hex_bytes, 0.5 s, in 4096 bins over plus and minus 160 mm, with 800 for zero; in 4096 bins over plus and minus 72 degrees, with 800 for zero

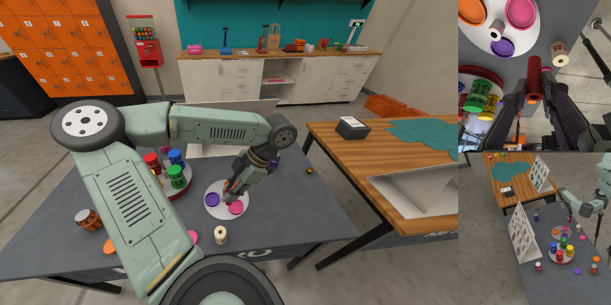R -1 423 271, -48 86 -15, 28 0 -96, 23. Base. Camera 1354, 0 68 74, 100 0 0

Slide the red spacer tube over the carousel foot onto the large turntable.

33D45C6F38AA805910FFF800800800
